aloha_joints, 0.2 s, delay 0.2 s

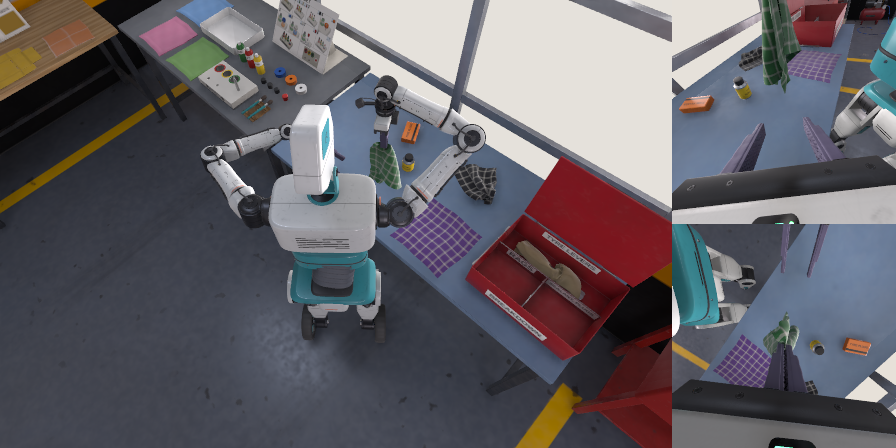R joints 128 46 -89 109 -55 107 -9, 352 -194 340, 0 0 -100, 97 -23 0, 2. L joints 84 43 -94 103 130 -49 -64, 405 -11 140, -19 -78 -60, -97 23 0, 70. Torso joints 355. Base. Camera -618 -163 1489, 48 10 -87, 5 -100 -8
[1.464, 0.754, -1.639, 1.796, 2.273, -0.860, -1.108, 0.55, 2.226, 0.804, -1.552, 1.900, -0.965, 1.870, -0.151, 0.02, 0.355, 0.000, 0.000, 0.000]

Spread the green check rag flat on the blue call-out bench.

[1.432, 0.760, -1.612, 1.784, 2.304, -0.879, -1.169, 0.55, 2.232, 0.804, -1.553, 1.892, -0.961, 1.876, -0.130, 0.00, 0.355, 0.000, 0.000, 0.000]
